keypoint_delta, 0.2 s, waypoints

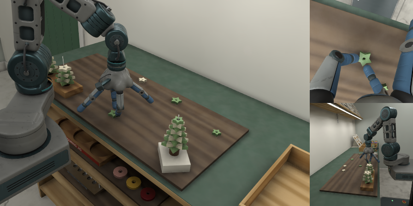R -97 597 874, 0 100 0, -32 0 95, 21, tips 0 -20 158, 124 0 138, 0 20 157, -124 0 138. Base. Camera 639, 3 54 84, 100 -6 0

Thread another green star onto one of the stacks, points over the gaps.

R500501500498501509503501491t500505500i500500500m500495500r500500500 B500500500
